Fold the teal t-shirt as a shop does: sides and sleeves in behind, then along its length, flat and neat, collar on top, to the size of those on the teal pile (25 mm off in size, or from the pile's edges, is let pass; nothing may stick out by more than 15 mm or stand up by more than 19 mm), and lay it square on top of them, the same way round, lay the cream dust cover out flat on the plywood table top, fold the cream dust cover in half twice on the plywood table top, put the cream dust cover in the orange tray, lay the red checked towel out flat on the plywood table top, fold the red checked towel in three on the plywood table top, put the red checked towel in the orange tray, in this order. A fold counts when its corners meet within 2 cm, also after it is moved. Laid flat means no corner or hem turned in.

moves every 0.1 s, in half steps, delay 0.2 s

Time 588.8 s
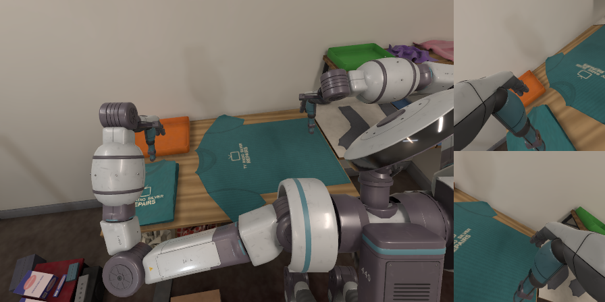C544 R573657452499600499503501600119t521486652i530630654m506630655e689609428 L418654421501600500498500400119t521514652i530370654m506370654e417676313

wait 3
R500502500e500496500 L500502500e503496496
Re500494500 Le502494492
Re502490499 Le502490492
Re502492499 Le502492492
Re501488497 Le503488489
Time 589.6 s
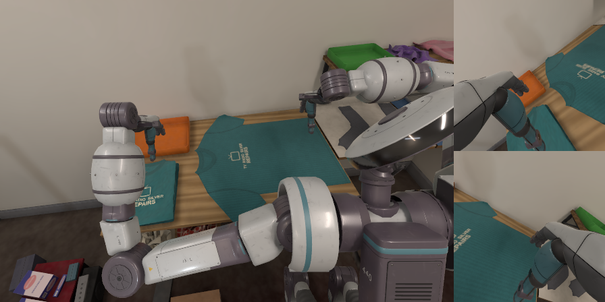C544 R573657452500600499503501600119t521486652i530630654m506630655e689608428 L418654421501600499498499400119t521514652i530370654m506370654e417674312

Re502486499 Le505488488
Re502484499 Le506486485
Re502482499 Le506484485
Re502484499 Le507484484
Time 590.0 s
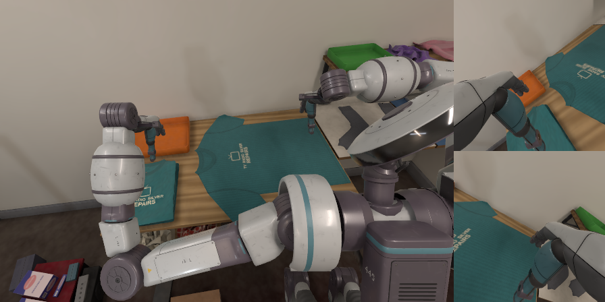C544 R573657452499600499503501600119t521486652i530630654m506630655e689605428 L418654421501600500498500400119t521514652i530370654m506370654e418672310

R500502500e502480499 Le507482484
Re501480497 Le506480483
Re502482499 Le507482484
Re502480499 Le507480484
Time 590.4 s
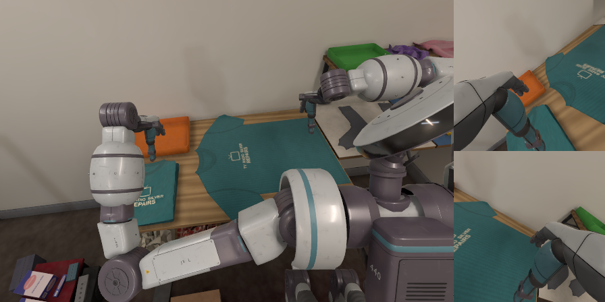C544 R573657452500600499503501600119t521486652i530630654m506630655e689601427 L418654421501600500498500400119t521514652i530370654m506370654e419668307

Re501476497 Le509480483
Re499480498 Le509480483
Re499478498 L500502500e509480483
R501502497e501480497 Le509478483
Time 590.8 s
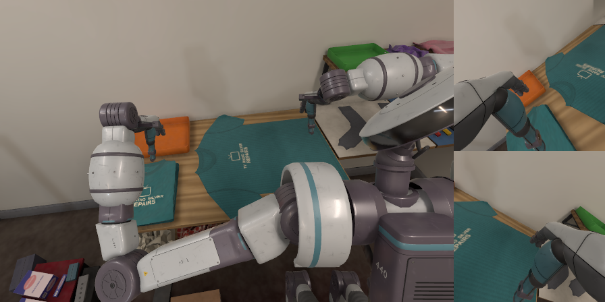C544 R573657452500600499503501600119t521486652i530630654m506630655e689597427 L418654421500600499498499400119t521514652i530370654m506370654e421664304

Re501478497 Le510478485
Re501476497 Le510476485
Re498474497 Le510476485
Re498474497 Le510476485
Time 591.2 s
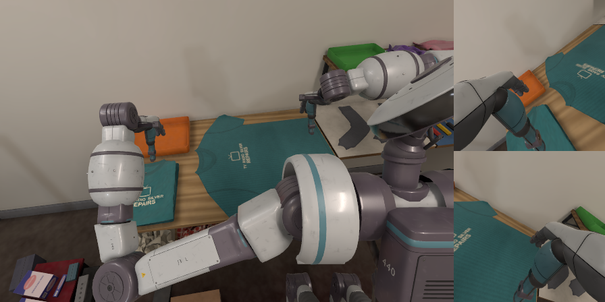C544 R573657452500600500503501600119t521486652i530630654m506630655e689592427 L418654421500600499498499400119t521514652i530370654m506370654e422659300

Re498474497 Le510476485
Re499474494 Le510474485
Re499472494 Le510474485
Re498470492 Le511474487
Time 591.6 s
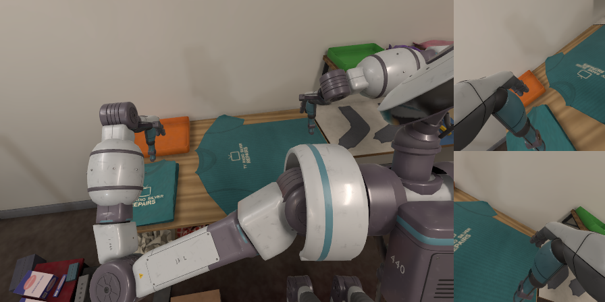C544 R573657452500600499503501600119t521486652i530630654m506630655e688587426 L418654421501600499498499400119t521514652i530370654m506370654e424654297

Re496468493 Le511474487
Re497468490 L500498500e511472487
R500500500e496466489 Le511472487
R500498500e496468489 Le509474488
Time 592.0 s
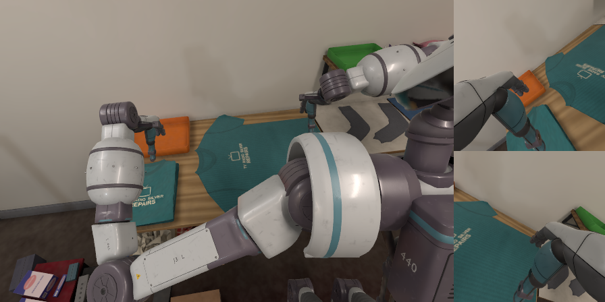C544 R573657452500600499503501600119t521486652i530630654m506630655e687580425 L418654421501600499498499400119t521514652i530370654m506370654e427649295

Re496474489 Le508480489
Re497480490 Le507484492
R500496500e497478490 L500496500e506486494
Re498480492 Le504488495
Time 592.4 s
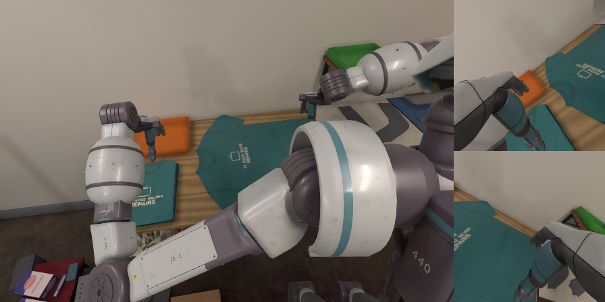C544 R573657452500600499503501600119t521486652i530630654m506630655e686575422 L418654421501600499498499400119t521514652i530370654m506370654e428644293

hold
R500496500e499488494 L500498500e503492496
Re499488494 L500496500e501492497
hold
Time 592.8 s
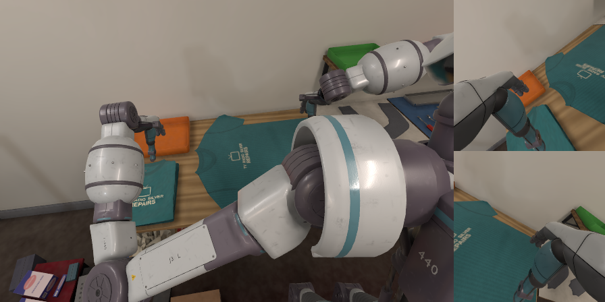C544 R573658452500600499503501600119t521486652i530630654m506630655e685573421 L418655420501600499498499400119t521514652i530370654m506370654e429642292

hold
hold
R499494503500500500500
R500498500
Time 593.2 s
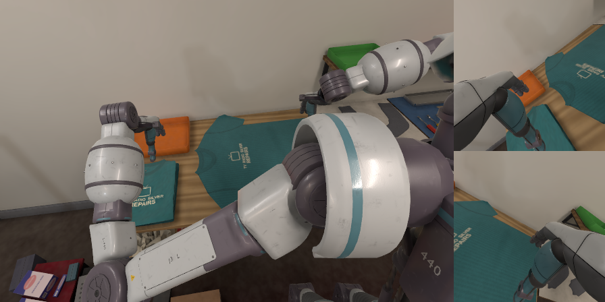C544 R573657452500600500503500600119t521486652i530630654m506630655e685571421 L418654421500600499498499400119t521514652i530370654m506370654e429641292

hold
R502496499
R504498500 L504498503 B500501501
R510498501 L509498504 B500503501
R514500501 L515498506 B500505502
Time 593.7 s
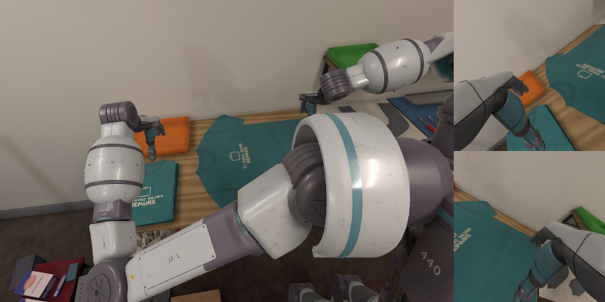C544 R573657452500600499503501600119t521486652i530630654m506630655e685571421 L418654421500600499498499400119t521514652i530370654m506370654e429641292

R519498501 L517500506500502500500 B500507503
R522498499500502500500 L520500507 B500509504
R527498499 L525500509 B500510504
R531500499500502500500 L531500510502502499500 B500511505
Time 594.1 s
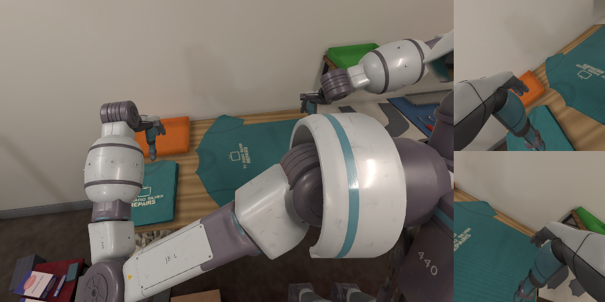C544 R573657452499600499503501600119t521486652i530630654m506630655e685571420 L418654421500600499498499400119t521514652i530370654m506370654e426641291

R537500500500502500500e531494482 L536500512 B500512506
R541500500e535492480 L537498513500504500500 B500514506
R543496499500502500500e538492478 L540498514 B500515506
R545500498500504500500e542500477 L543502515 B500516507
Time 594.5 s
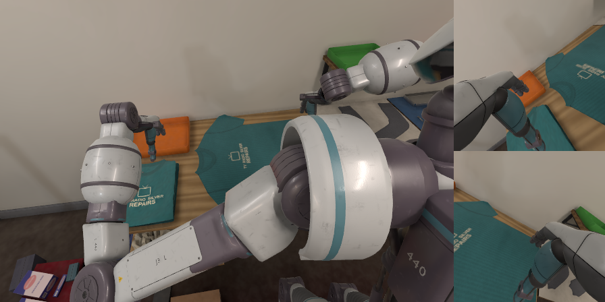C544 R573657452499600499503501600119t521486652i530630654m506630655e685571418 L419654421500600500499500400119t521514652i530370654m506370654e421641290

R547498501500504500500e541498475 L544500517501502497500 B500517508
R548498500 L546496516502504499500 B500517508
R550502499499502498500 L547502515500504500500 B500517507
R550498499500504500500 L550500516500504500500 B500517507
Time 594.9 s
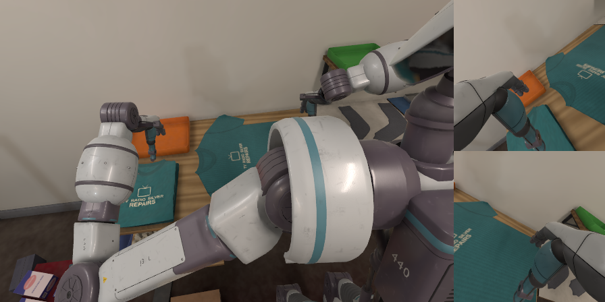C544 R573657452499600499503501600119t521486652i530630654m506630655e685571415 L418653421501600500499500400119t521514652i530370654m506370654e413639289

R553498500500504500500 L548498516 B500518508
R550500499500504500500e547496469 L547500515499504498500 B499518508
R547500499e541494470 L546498516 B499517508
R546498500500502500500e540496469 L543500515 B500517507
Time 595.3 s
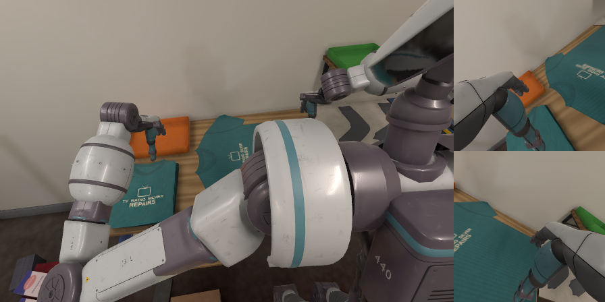C544 R573657452499600499503501600119t521486652i530630654m506630655e685571412 L418654421500600500499500400119t521514652i530370654m506370654e405638289

R547500499500504500500e540500469 L545500514502502499500 B500516507
R544500501 L543498515500504500500 B500515506
R539502501 L537500513500504500500 B500513506
R537498500500502500500 L534498511 B500513506
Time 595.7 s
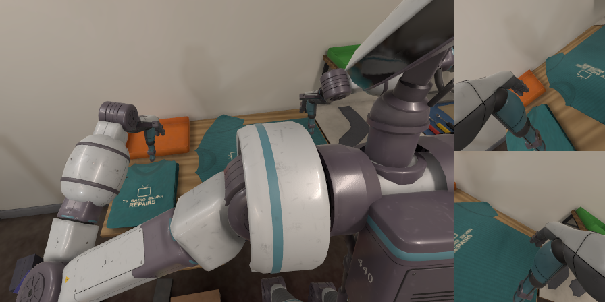C544 R573657452499600500503500600119t521486652i530630654m506630655e684571408 L418654421501600500499500400119t521514652i530370654m506370654e396635289

R534500499 L531500510 B500512505
R528500500500502500500 L525500509500502500500 B500510504
R523500501 L523500508 B500508504
R519500501 L520500507 B500506504
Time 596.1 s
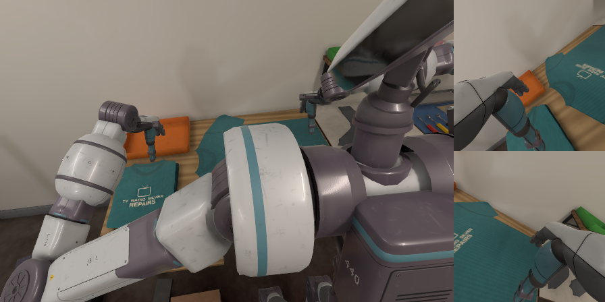C544 R573657452499600500503500600119t521486652i530630654m506630655e684572404 L418653421500600500499500400119t521514652i530370654m506370654e390633289

R515500498 L516498505 B500505502
R511500499500502500500 B500503501
L503500501
L501500502
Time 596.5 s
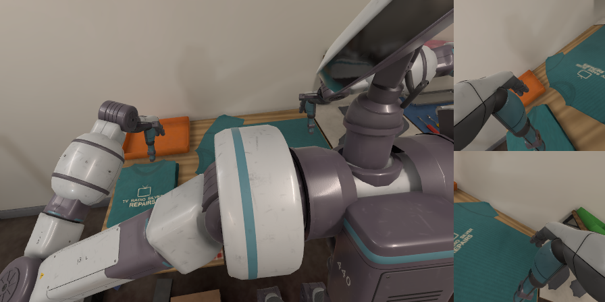C544 R572657452499600499502501600119t521486652i530630654m506630655e683572403 L418654420500600499499499400119t521514652i530370654m506370654e388632289

hold
hold
hold
hold
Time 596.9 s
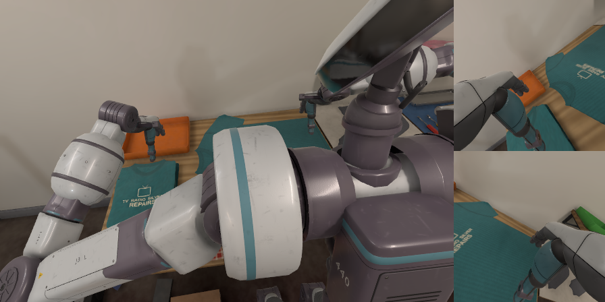C544 R573657452499600499503501600119t521486652i530630654m506630655e683573403 L418654421500600499499499400119t521514652i530370654m506370654e387632289

R505500509t500501500i500499500m500499500 L508500514t500499500i500501500m500501500
R511500519500498500500t500504501i500496501m500495500 L516502532t500496501i500504501m500505500
R518502531t500508501i500493501m500492500 L528502553500498500500t500492501i500507501m500508500
R521506541500498500500t500510501i500490501m500490500 L534506566t500490501i500510501m500510500
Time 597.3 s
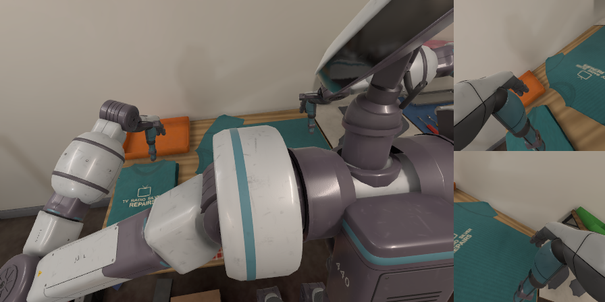C544 R573657453499600500503500600119t521488652i530628654m506629654e684573402 L419654423500600499499499400119t522512652i530372654m506371654e386629292

R523506540500498500500t500511500i500489500m500489500 L533506564500498500500t500489500i500511500m500511500e471432562
R520506535t500510500i500490500m500489500 L528508553502498499500t500490500i500510500m500511500e483452555
R517504530501498502500t500510500i500490500m500489500 L522506547502498499500t500490500i500510500m500511500e503510554
R516506528502496499500t500511500i500490500m500489500 L524508546502498499500t500489500i500510500m500511500e525570561
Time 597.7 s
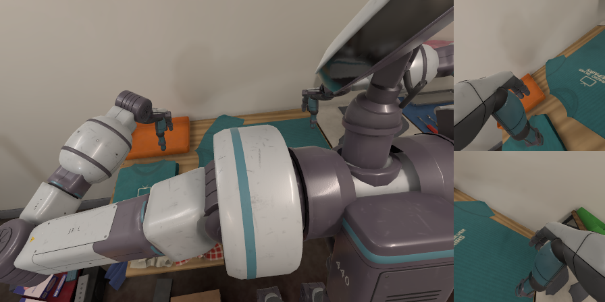C544 R578658461500600499501501600093t522501653i530614655m506615654e686573400 L426655436500600499501499400093t522499653i530386655m506385654e381617305

R520510535t500512500i500489500m500489500 L530514557502498499500t500489500i500511500m500511500e543606572
R523512545500496500500t500511500i500490500m500489500 L535516570503496501500t500489500i500510500m500511500
R528518551t500510500i500490500m500489500e508504493 L541522578t500490500i500510500m500511500
R532522553501496502500t500502500i500498500m500499500e506504494 L542524579501496502500t500491500i500505500m500505500
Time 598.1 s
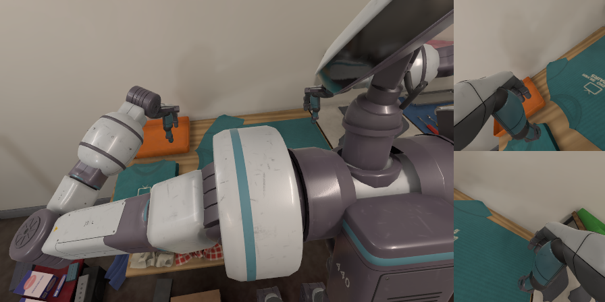C544 R581660468500600499499501600066t522514653i530601655m506602655e687574399 L431657447501600500502500400067t522486653i530399655m506399654e387633319

R535526554503496501500t501514499i500491499m500496499e504506495 L542530579t500498500i500505500m500505500
R534528552502496499500t500499500i500497500m500498500 L539532577500496500500t500498500
R532528553502496499500t500501500i500497500m500496500 L537534573503496501500t500499500i500503500m500502500
R531534551500496500500t500505499i500496499m500498500 L534540568503496501500t500487498i500509498m500504499
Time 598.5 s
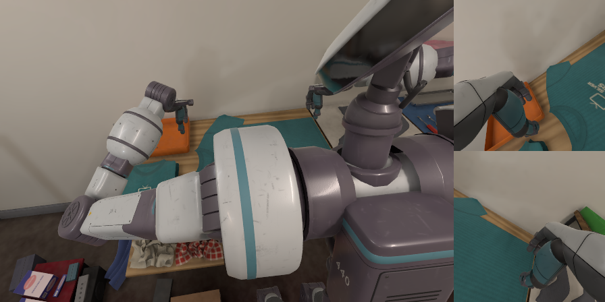C544 R588664479500600499496501600049t522525653i530593654m506596654e687575399 L440663463500600499505499400053t522479653i530406655m506406654e397644337

R533536550501496502500t501520497i500488498m500495499 L532542565503496501500t500498500i500500499m499500500
R533534550503496501500t499500500i500501500m500499500 L530540561i500498500m500499500
R533538550503496501500e493512508 L528546558
R532544549t499489502 L526550554501498502500
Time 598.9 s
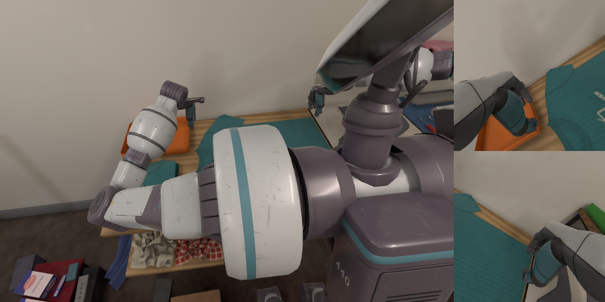C544 R594671490500600499493501600034t522534652i530586654m506592654e687579399 L447671477500600500507500400047t522475653i530408654m505407654e406651349

R529554548 L522560552
R530566545 L523568549502498499500t500501500
R531574542e482532517 L519574542
R528574537e480530518 L517574534
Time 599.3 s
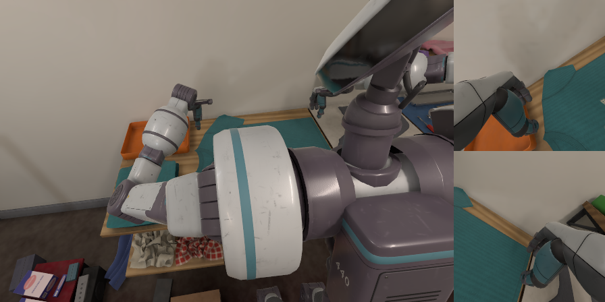C544 R600682500500600500492500600049t521523654i530593654m506593654e684583402 L452683487500600499508499400050t522477653i530407655m506406654e415656357

R521562529 L510560526
R515548519 L507548517
R511528512 L503528510
R503512505 L502514503
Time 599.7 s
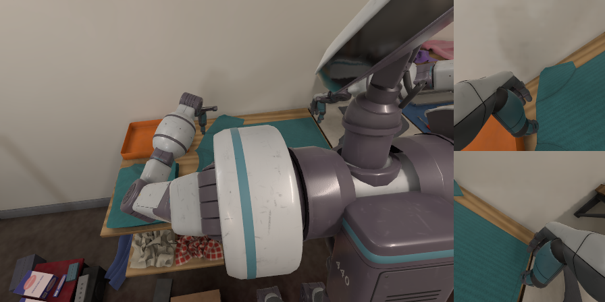C544 R605695506500600500492500600049t521523654i530593654m506593654e681589405 L454695494500600499508499400050t521477653i530407655m506406654e421661360

L500504500
R499500498
hold
hold
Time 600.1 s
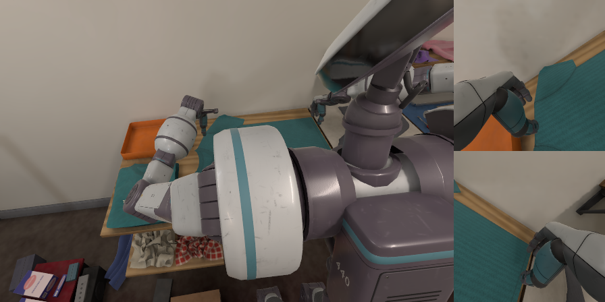C544 R606697507500600500492500600049t521523654i530593654m506593654e681590405 L455697494500600500508500400050t521477653i530407655m506406654e421661360

R501506502499498498500 L500506500
R501514502 L500514500
R502526503 L502528499
R502536503 L502536499
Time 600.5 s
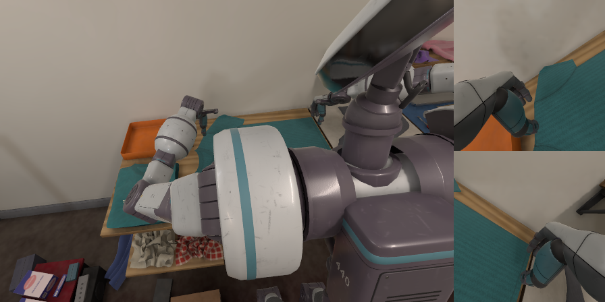C544 R606698507500600500491500600049t521523654i530593654m506593654e680590406 L455698494500600500508500400050t521477653i530407655m506406654e421662360

R503544505 L503544496
R503548505e484522512 L503546496
R503544505 L503544498
R503538505 L502538499
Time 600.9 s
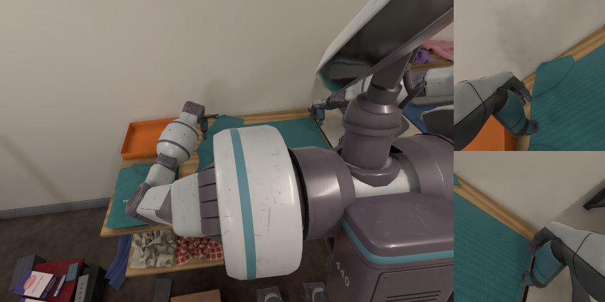C544 R606706508500600499491501600049t521523654i530593654m506593654e678595407 L455707493500600500508500400050t521477653i530407655m506406654e423664358

R504532503 L501532497
R502522503 L501522497
R501510502 L502510499
hold
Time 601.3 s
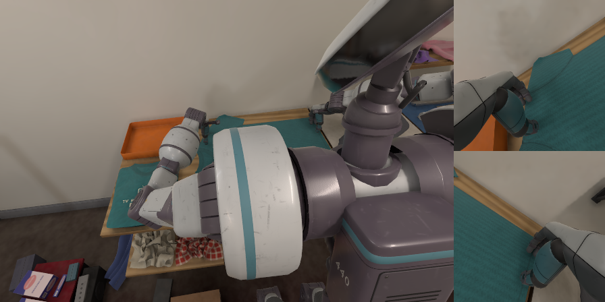C544 R607713509500600500491500600049t521523654i530593654m506593654e676598408 L455713493500600500508500400050t521477653i530407655m506406654e425666357

R500500500
hold
L500502500
R500502500 L498504501
R500506500 L500506500
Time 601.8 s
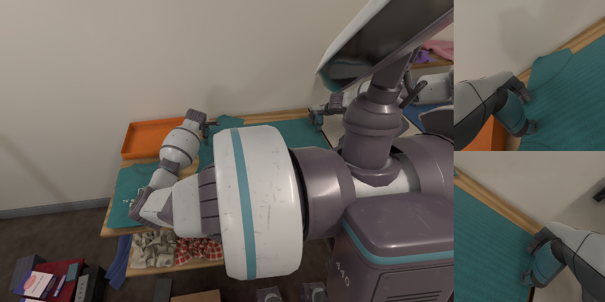C544 R607714509500600500491500600049t521523654i530593654m506593654e676599408 L456714493500600500508500400050t521477653i530407655m506406654e425666357

R500508500 L500506500
R500508500 L500506500
R500506500 L500506500
R500508500 L500508500
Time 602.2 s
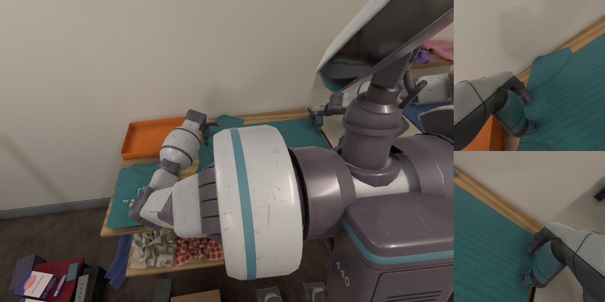C544 R607715509500600500491500600049t521523654i530593654m506593654e676599409 L455715493500600500508500400050t521477653i530407655m506406654e425667357

L500508500
L500508500
Rt501500499 L501510502
R500508500
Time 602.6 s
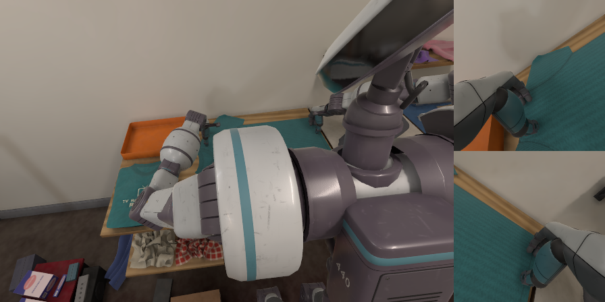C544 R607715509500600500491500600049t521523654i530593654m506593654e675600409 L455716493500600500508500400050t521477653i530407655m506406654e425667356

Rm500501500 L500508500
R500508500m500501501
L498508501501500502500
hold
Rt501501501i501501501 Li501500500
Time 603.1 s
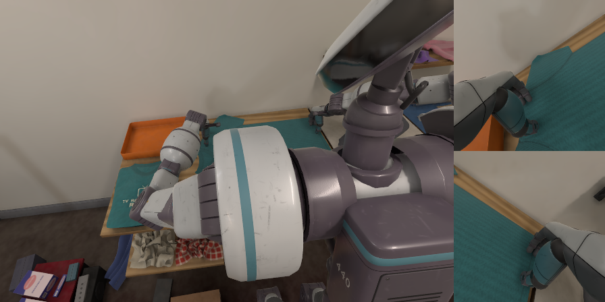C544 R607715509500600501491499600050t521522653i530593654m506593655e676600408 L456716493500600500508500400050t521477653i530407654m506406654e425667357

hold
Rt500501501i500499501m500498500 L500508500500500500500t500499500i500502500m500501500
Rt500504500i500496500m500494500 Lt500496500i500505500m500505500
Rt500506500i500493500 L499508503498500501500t500496500
R500508500i500493500m500494500 L499506503497500499500t500496500i500505500m500505500
Rt500505500i500493500m500494500 Lt500496500i500505500m500505500
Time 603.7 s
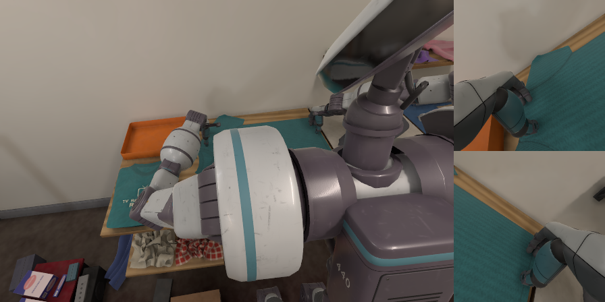C544 R607715509500600501491499600046t521524654i530591655m506590655e676600408 L456716493500600500508500400047t521476653i530409655m506409654e426667357

Rt500505500i500493500m500494500 L500508500t500496500m500505500
Rt500505500i500492500m500494500 Lt500496500i500505500m500505500
Rt500506499i500492499m500494499 Lt500496500i500505500m500505500
Rt500506499i500492499m500494499 Lt500495500i500505500m500505500
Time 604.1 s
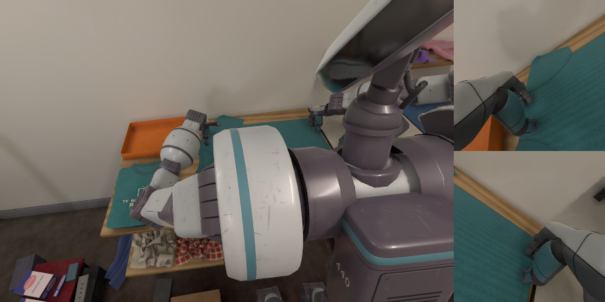C544 R607714509500600501491499600033t522529654i530584655m506582655e676600408 L456716493500600499509499400038t521473653i530414655m506415654e426667357

Rt500506500i500493500m500495500 L498508501t500495500i500505500m500505500
Ri500495500m500496500 Lt500495500i500505500m500505500
Rt500504500i500494500m500496500 Lt500494500i500505500m500505500
Rt500506499i500493499m500495500 Lt500494500i500505500m500505500
